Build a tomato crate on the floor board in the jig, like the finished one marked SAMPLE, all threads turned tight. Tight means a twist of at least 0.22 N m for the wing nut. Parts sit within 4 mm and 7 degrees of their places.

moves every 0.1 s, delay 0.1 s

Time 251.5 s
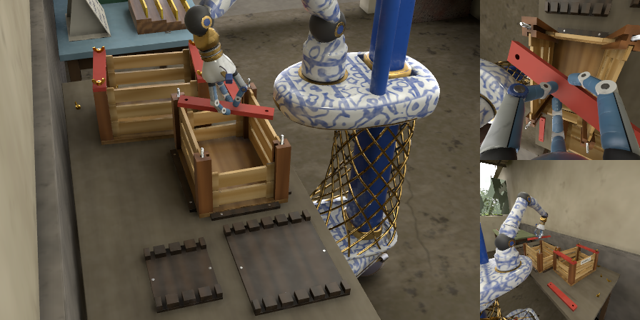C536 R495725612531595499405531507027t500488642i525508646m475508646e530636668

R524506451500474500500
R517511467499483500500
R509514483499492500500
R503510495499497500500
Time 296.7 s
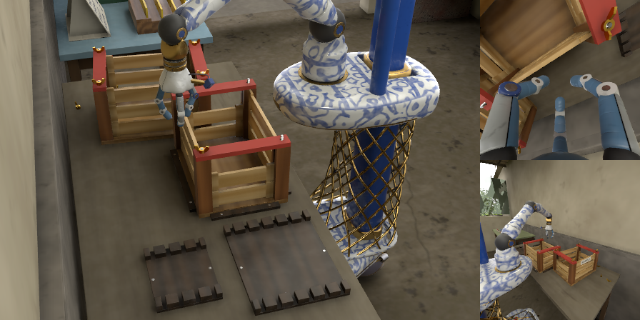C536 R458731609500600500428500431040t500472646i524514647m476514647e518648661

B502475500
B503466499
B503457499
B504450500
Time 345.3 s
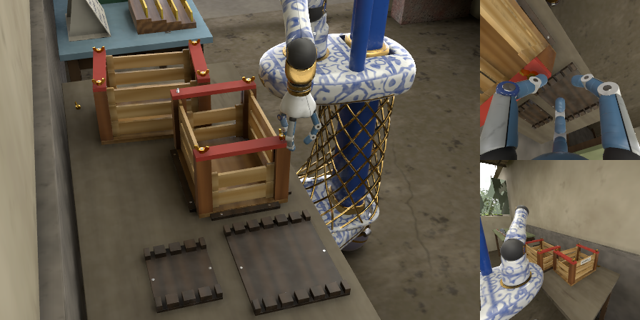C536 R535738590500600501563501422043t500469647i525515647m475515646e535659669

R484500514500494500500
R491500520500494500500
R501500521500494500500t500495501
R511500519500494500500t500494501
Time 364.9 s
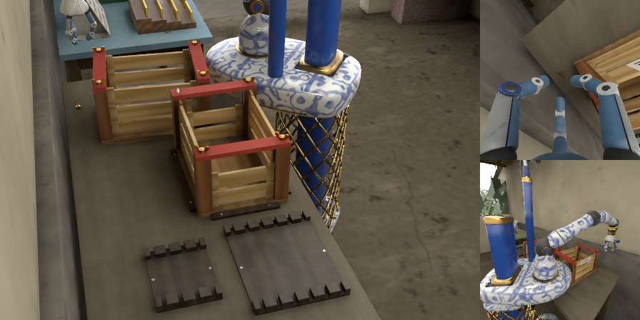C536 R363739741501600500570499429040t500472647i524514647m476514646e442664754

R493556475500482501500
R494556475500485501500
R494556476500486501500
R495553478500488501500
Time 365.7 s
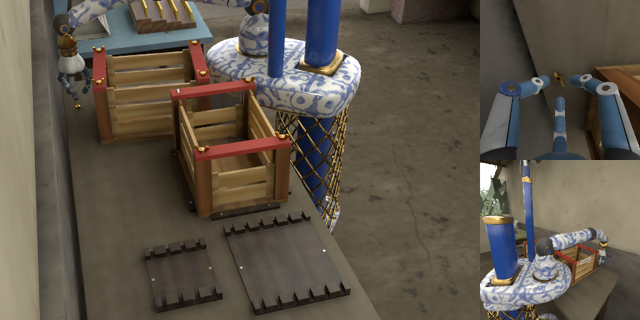C536 R358781724501600500592499461040t500472647i524514647m476514646e432692744

hold
hold
hold
hold
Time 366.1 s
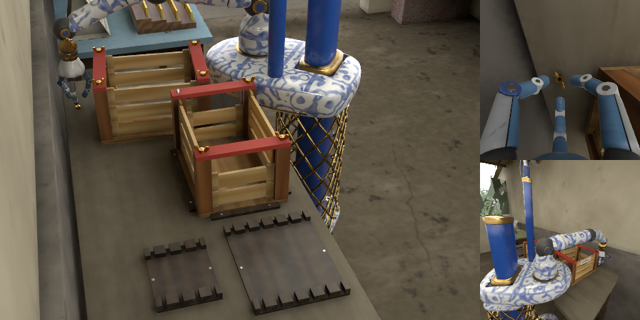C536 R358783723500600500593500462040t500472647i524514647m476514646e432694743

R500507499500501500500
R499514498500502501500
R499517498
R500516499500500500500
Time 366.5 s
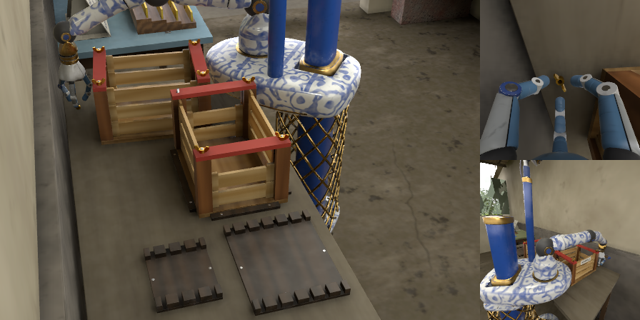C536 R357787723500600500592500461040t500472647i524514647m476514646e432696742

R500514499
R500511499
R500505500
hold
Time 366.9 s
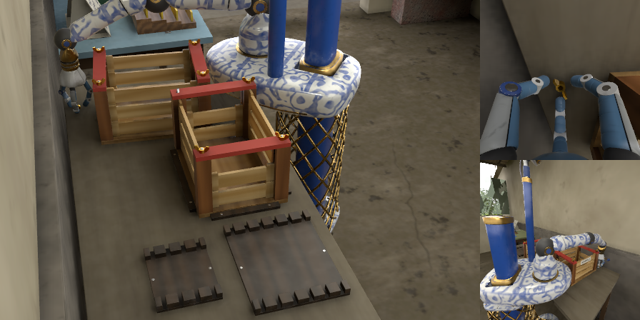C536 R357792722500600500592500461040t500472647i524514647m476514646e431701741

hold
Rt500505500i496498500m504498500
hold
Rt500505500i496497500
Rt500505500i496497500m504498500
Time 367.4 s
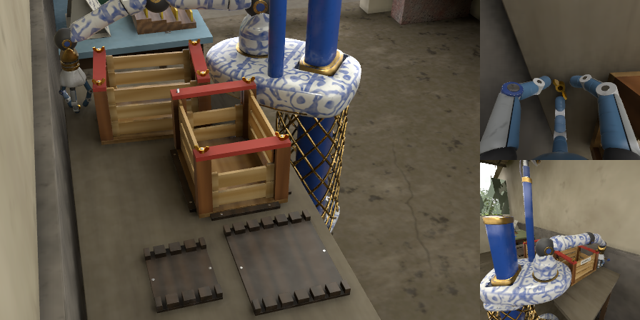C536 R357792722500600500592500461035t500475647i522513646m478513646e431701741

Rt500505500i496497500m503498500
Rt500506500i496497500m503498500
Rt500506500i496498500m503498500
Rt500506499i496498500m503498500
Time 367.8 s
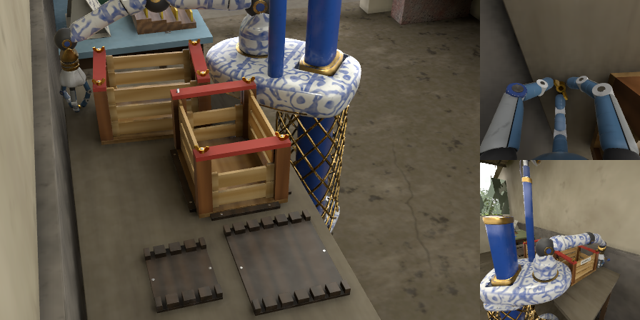C536 R357792722499600500592501461025t500480647i518510646m482511646e431700741

Rt500506499i496498500m504498500
Rt500505500i496498500m504498500
Rt500504500i496498500m504498500
Rt500499500i500501500m504498500
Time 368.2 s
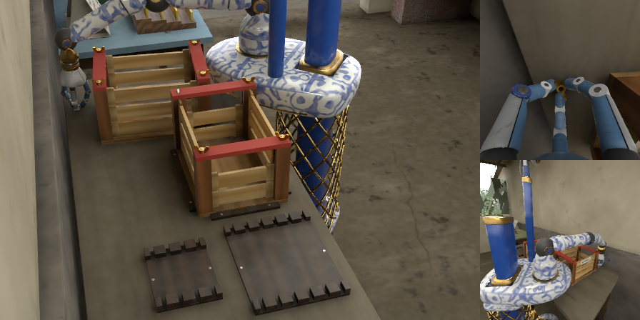C536 R357792722500600500592500461015t500487647i514508647m485508646e431701741

Rm504498500
Rt500501500i499500500m503499500
Rt500505499i494497498m504498498
Rt500508496i490495495m508496495
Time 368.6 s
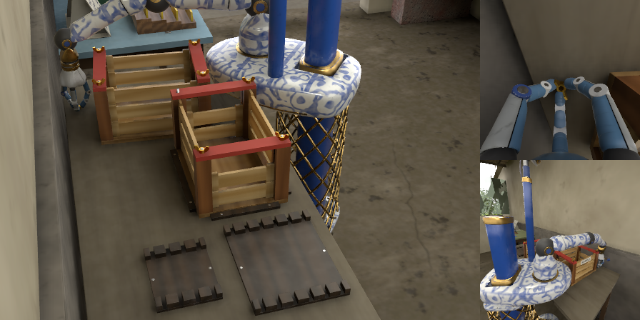C536 R357792722500600500592500461014t500486647i515508647m488507647e431701741

Rt500509495i487493493m511494493
Rt500508496i488493494
Ri489494495m510495495
hold
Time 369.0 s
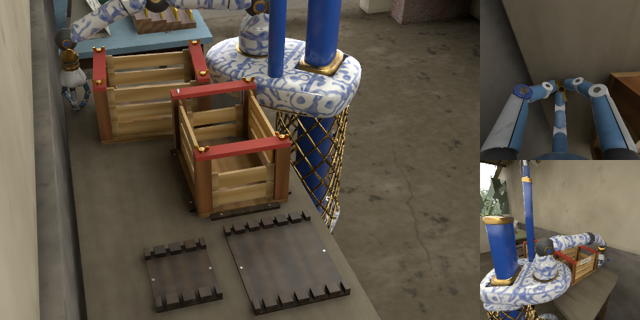C536 R357792722500600500592500461011t500489646i513507646m489506646e431701741

hold
R500491500
R500477500
R500457500
R501444500
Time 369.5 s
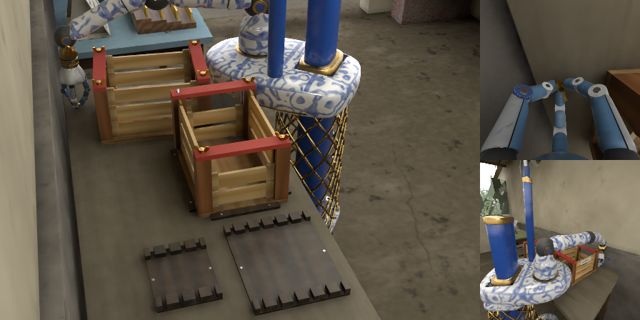C536 R357788722500600500592500461011t500489646i513507646m488507646e431697742

R501437500
R501434501
R500432501
R502433500
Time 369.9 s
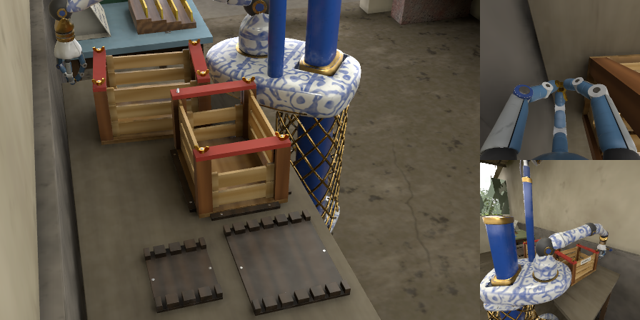C536 R357762722499600500592501461011t500489646i513507646m488507646e434681743

R510435499i488495494m511495494
R520440498
R537458496
R553477494
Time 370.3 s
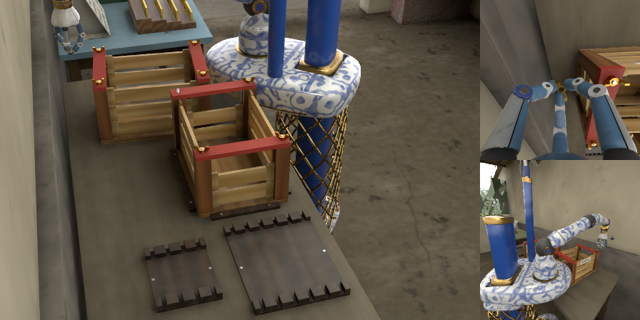C536 R361734722499600500592501461011t500489646i513508646m488507646e440667744

R563490492
R566496490500501499500
R565499483499505499500
R562500477499512499500
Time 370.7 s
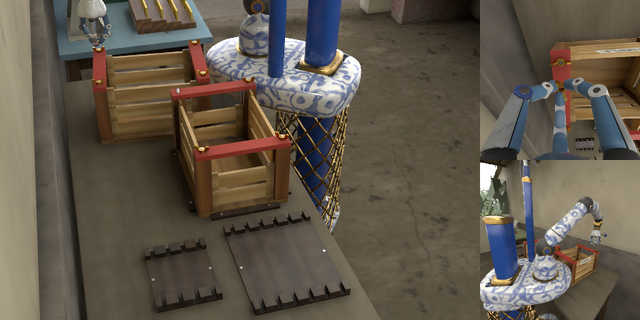C536 R386728718499600500592501461011t500489646i513508646m488507646e458643750

R554500471500523498500
R546500467500533498500
R542501462499529499500m511496495
R542501458499519499500
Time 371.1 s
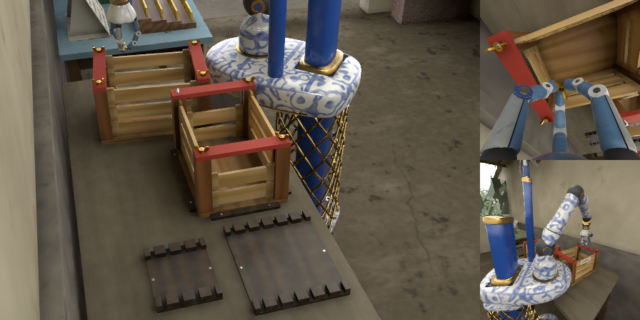C536 R410728707499600500575501434011t500489646i513508646m488507646e474632745

R544502455500510499500
R545503452
R546503451
R545503452
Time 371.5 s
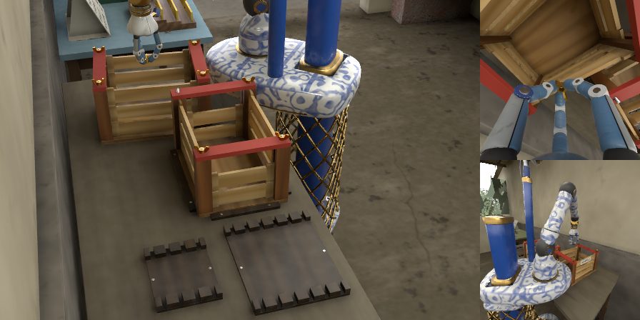C536 R429729688499600501561501421011t500489646i513508646m488507646e481628737

R543503454
R540503457
R531503466
R521502477
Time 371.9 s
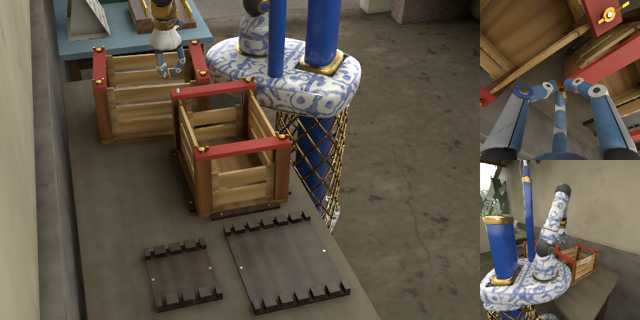C536 R447731668499600501562501421011t500489646i513508646m488507646e483629729

R511501489
hold
R500500500
Rt499506497i488494494m512496494
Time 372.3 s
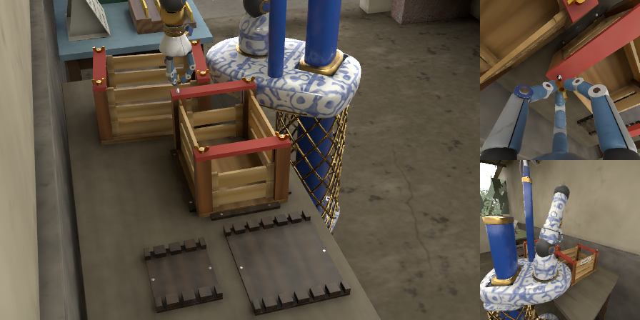C536 R453732661500600501562501421011t500489646i513508646m488507646e483629726

hold
hold
hold
R499504501
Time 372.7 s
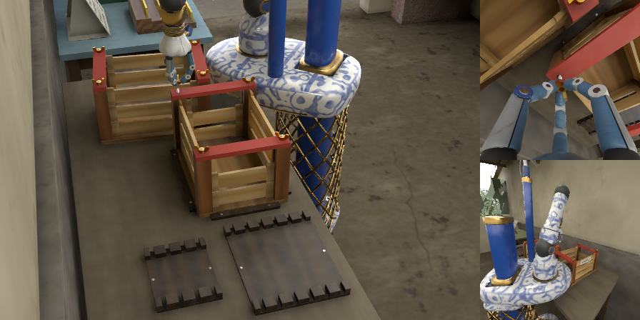C536 R453732661500600500562500421011t500489646i513508646m488507646e483629726

R498508502
R498510502
R499509501
hold
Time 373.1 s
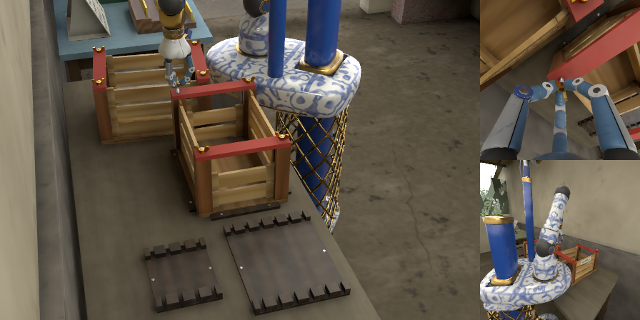C536 R452734662500600500562500421011t500489646i513508646m488507646e481630726

hold
hold
R500501500
Rt499506498
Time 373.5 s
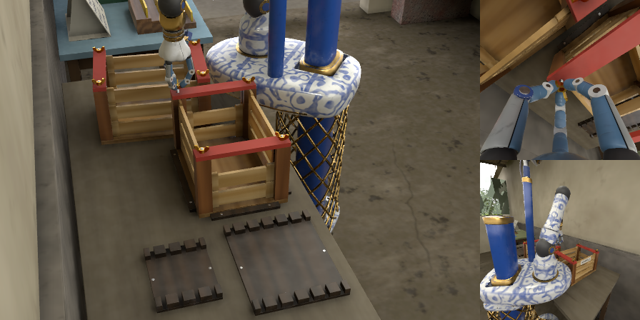C536 R452736662500600500562500421011t500489646i513508646m488507646e481631725

R501501500
R501502500
R501502500
R500502501
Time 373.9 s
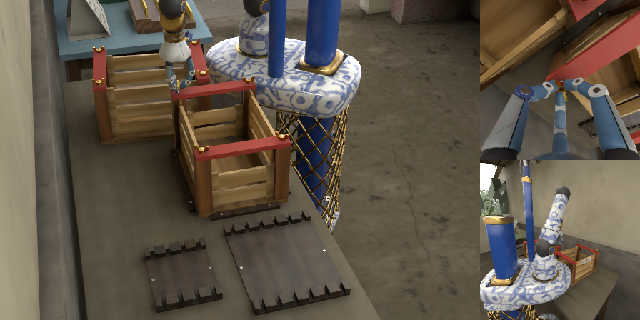C536 R453737662500600500562500421011t500489646i513508646m488507646e481631725

R500502502
R499502502
R498501501t499506497i487495494
R499501500
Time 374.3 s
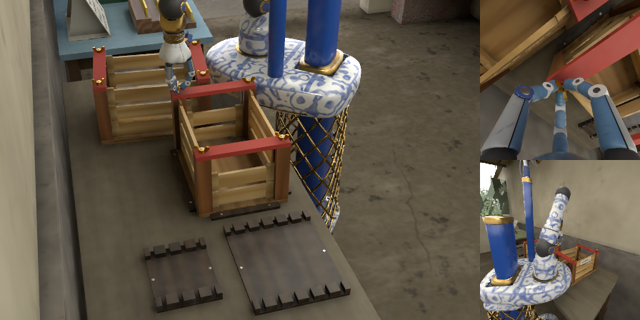C536 R452737662500600500562500421011t500489646i513508646m488508646e480631725

R500502499t499505497m511496494
R500502499
R500502499
R500502500
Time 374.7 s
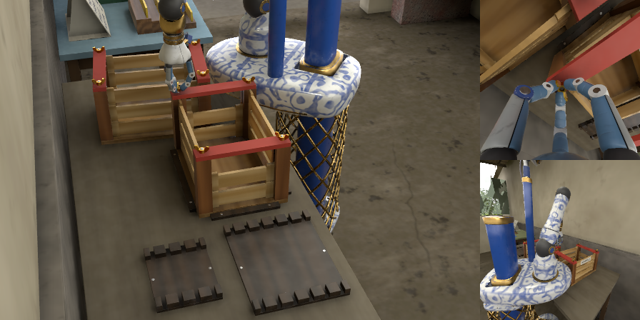C536 R452738662500600500562500421011t500489646i513508647m489507646e480631725

hold
hold
R500500500
hold
hold
hold
R500500500
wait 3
Rt499504498i490496495m508498496
Rt500501500i497499499m502499499
Rt500499500i501500500m499500500
Rt500499500i501501500m499501500
Rt500498500i502501500m499501500
Rt500497500i502501500m498502500
Rt500492500i505503500m494504500
Rt500487500i509505500m489506500
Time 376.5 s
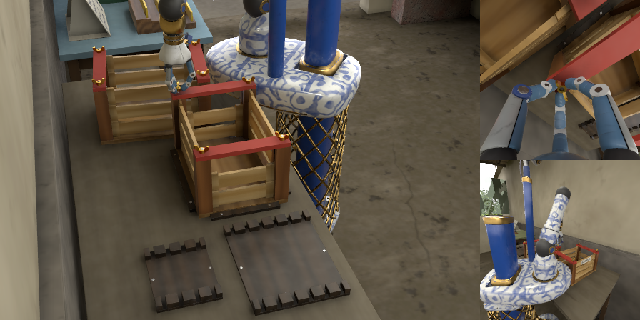C536 R452738662500600500562500421016t500486646i516509647m486508646e480631725

Rt500488500i509505500
Rt500492500i505503500
Ri502501500
hold
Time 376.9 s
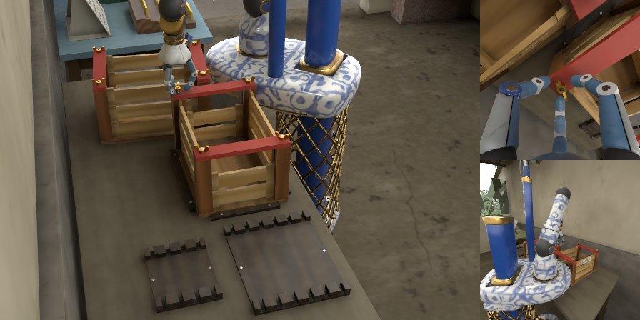C536 R452738662500600500562500421040t500473646i524514647m476514646e480631724

Rm499500501
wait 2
R503497495500497500500
R506496491500495500500
R512497497500495500500
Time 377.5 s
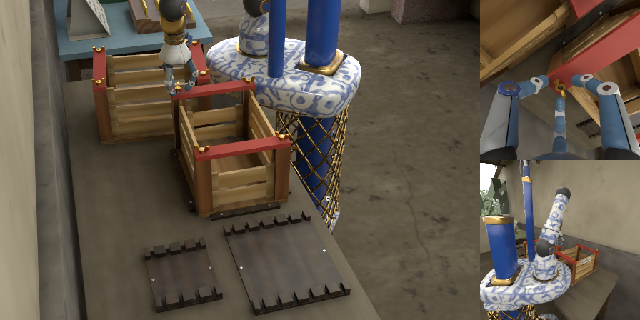C536 R453738661500600500564500423042t500471646i525514647m475514647e480631724

R517499504499495500500
R520499502499494500500
R519500495500494500500
R514500487501494500500
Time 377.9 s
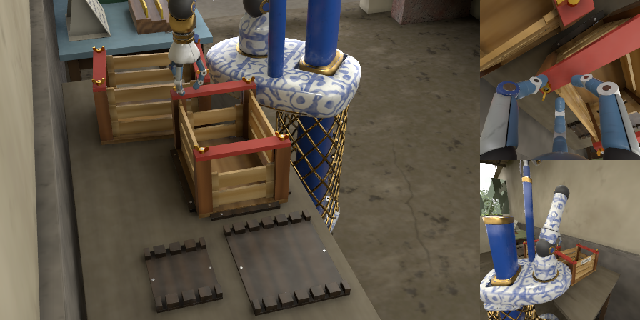C536 R460737660499600499570500429043t500469647i525514647m475514647e483630725

R506500482500494499500
R496500482500495499500t500504500
R487500486500495500500t500505499
R481501494500494500500
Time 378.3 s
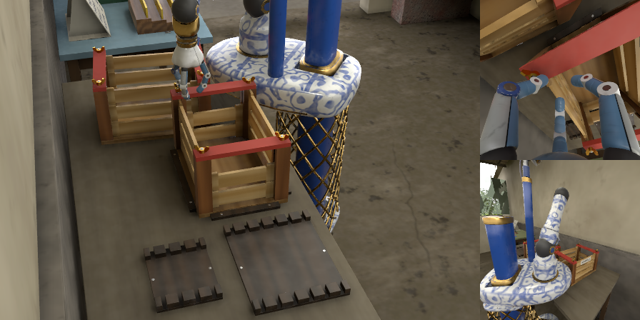C536 R462737654500600501575500434042t500471647i525514647m475514647e481632721

R480500503499494500500
R485500513499494500500
R491501519500494500500t500495502
R501501521500494500500t500494502
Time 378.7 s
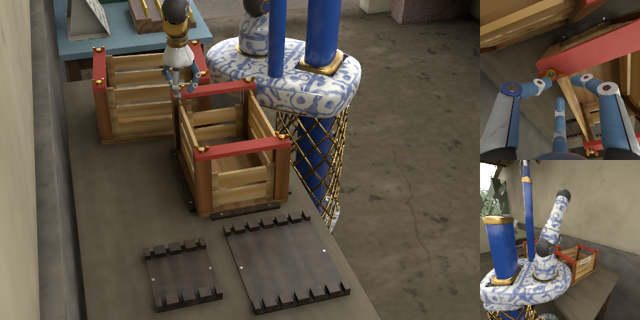C536 R455737656500600500581500442038t500477645i525514647m475514647e477633722

R510501520500494500500t500493502
R517500513500495500500
R520500504500495500500t500498500
R518500493500494500500
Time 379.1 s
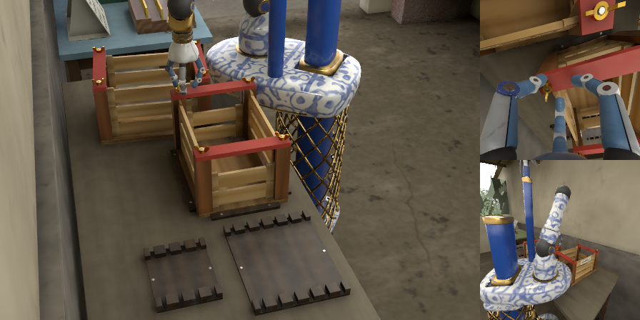C536 R460737663500600499586500449044t500467648i525514647m475514647e481630727

R513500486501494500500t500502499
R503500483501495500500t500504499
R494500482500495500500t500506499
R484500484499494500500t500505499
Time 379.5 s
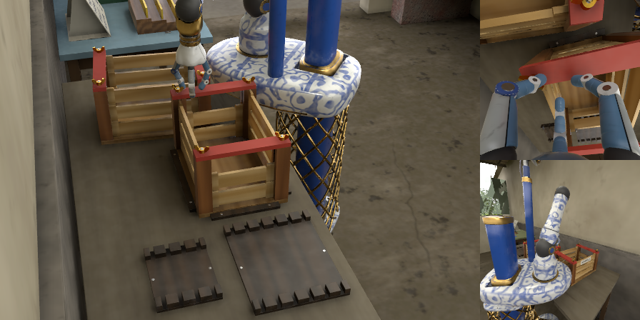C536 R464737658500600501589501455043t500469647i525514647m475514647e481631724

R480501493499493500500
R481500506499493500500
R484500515500494500500t500497501
R492501520500495500500t500495502
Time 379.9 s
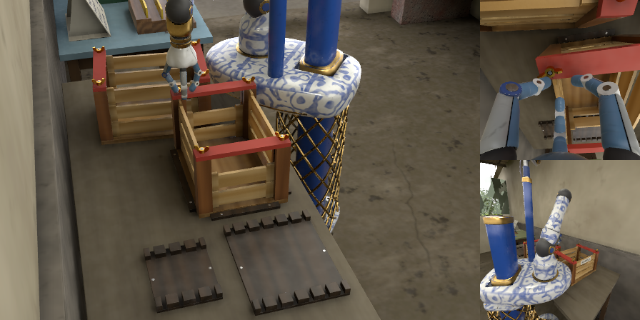C536 R457737656500600500593500464039t500476645i525514647m475514647e477633723

R501501522500494500500
R511500519500494500500t500495502
R518500512500495500500t500497501
R520500501500495500500t500499500
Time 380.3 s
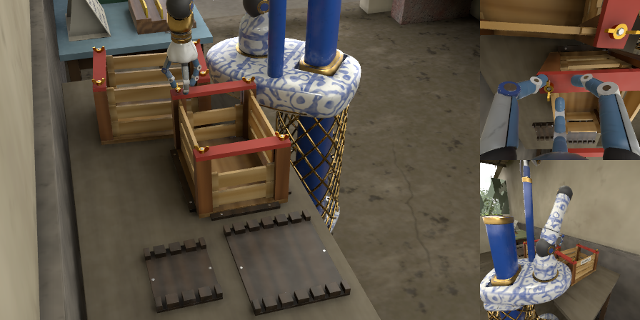C536 R459738664500600499596500472044t500468648i525514647m475514647e479631728

R517500493501495500500t500502499
R510500485501494499500
R502500482500494499500t500506498
R492499481499494500500
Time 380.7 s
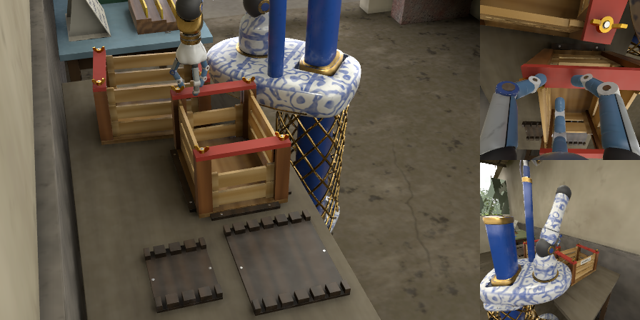C536 R465738662500600501598500480044t500468647i525514647m475514647e481630727

R484500486500494500500t500502499
R481500496499494500500
R481501507500494500500
R486501516500494500500t500496502
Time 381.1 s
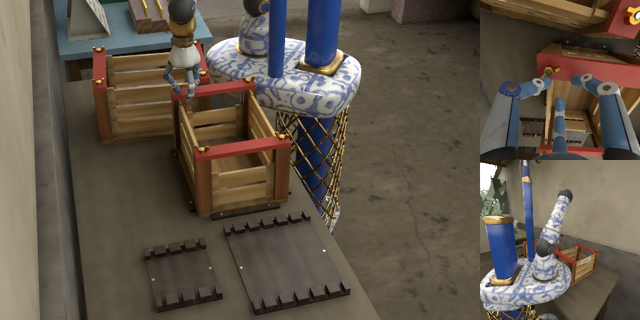C536 R459738657500600500599500488039t500475645i525514647m475514647e476633725

R493501521500494500500t500494502
R503500522500494500500t500494502
R511500519500494500500
R517500509500495500500
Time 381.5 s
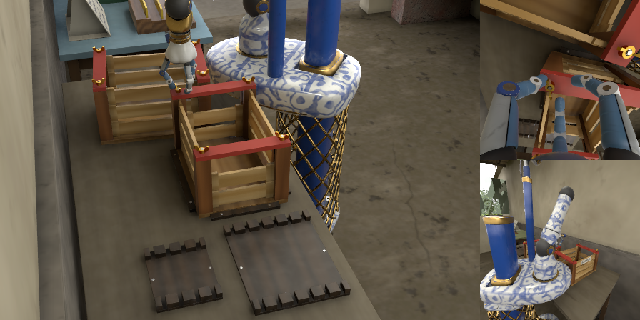C536 R458738665500600500600500498044t500468647i525514647m475514647e477631730

R519500500500495500500
R516500491501494500500t500503500
R510500485501494500500t500505499
R500500481500494500500t500506499
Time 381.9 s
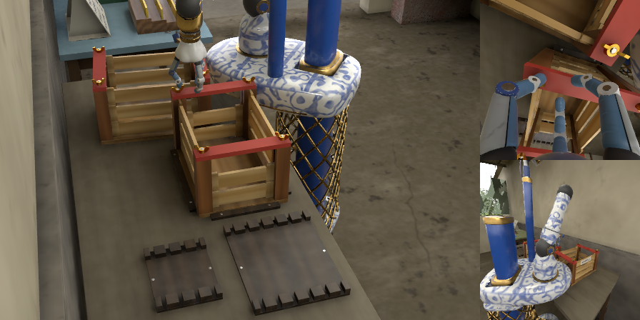C536 R464738665500600501600500505045t500467648i525514647m475514647e480630730

R491500480499494500500
R483501489499494499500
R479501498499494499500
R481501509500494500500t500496501
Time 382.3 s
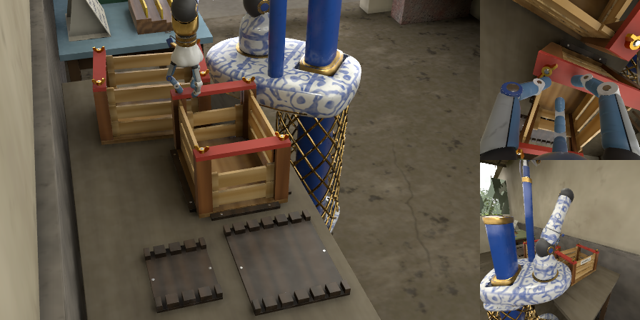C536 R461738659500600500599500514039t500476646i525514647m475514647e475633727

R486500515500495501500t500495501
R493500507500497500500t500495501
R499500496t500496501
hold
